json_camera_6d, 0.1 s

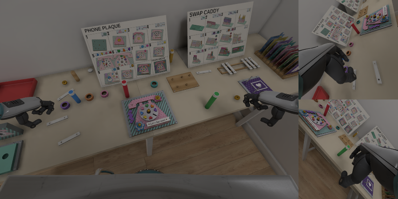R 377 50 485, 0 54 84, -47 -75 48, 32, tips 16 14 108, 16 79 109, 6 43 74. L -392 69 507, 0 54 84, -51 73 -46, 13, tips 18 -27 106, 17 -67 108, 6 -43 74. Base. Head 0 57. Camera 1388, 0 -54 -84
{"right": {"position": [0.377, 0.050, 0.485], "rotation": [-0.884, 0.392, -0.254, -0.468, -0.745, 0.476], "gripper": 0.032, "thumb": [0.016, 0.014, 0.108], "index": [0.016, 0.079, 0.109], "middle": [0.006, 0.043, 0.074]}, "left": {"position": [-0.392, 0.069, 0.507], "rotation": [0.862, 0.427, -0.273, -0.507, 0.728, -0.461], "gripper": 0.013, "thumb": [0.018, -0.027, 0.106], "index": [0.017, -0.067, 0.108], "middle": [0.006, -0.043, 0.074]}, "base": [0.000, 0.000, 0.000], "head": [0.000, 0.999]}

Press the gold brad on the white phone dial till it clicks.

{"right": {"position": [0.393, 0.057, 0.481], "rotation": [-0.868, 0.420, -0.265, -0.497, -0.729, 0.471], "gripper": 0.032, "thumb": [0.015, 0.014, 0.108], "index": [0.016, 0.079, 0.109], "middle": [0.006, 0.043, 0.074]}, "left": {"position": [-0.392, 0.069, 0.507], "rotation": [0.862, 0.427, -0.273, -0.507, 0.728, -0.462], "gripper": 0.014, "thumb": [0.017, -0.027, 0.106], "index": [0.017, -0.067, 0.108], "middle": [0.006, -0.043, 0.074]}, "base": [0.000, 0.000, 0.000], "head": [0.000, 0.998]}
